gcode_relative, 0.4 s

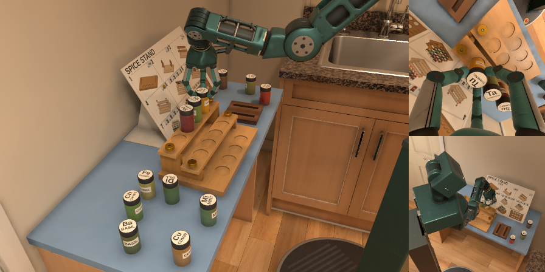R 448 350 171, 0 1 -100, -84 54 1, 36, tips 0 -26 152, 23 13 152, -24 14 152. Base. Camera -411 803 680, 72 -38 -57, -49 -87 -3

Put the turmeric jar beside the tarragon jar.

G91 G1 X0.2 Y0.5 Z-0.4 A0.0 B0.0 C0.0 S39.8
M100 (thumb) 0.0 -12.5 4.2
M100 (index) 15.3 9.2 6.0
M100 (middle) -15.4 9.2 5.9
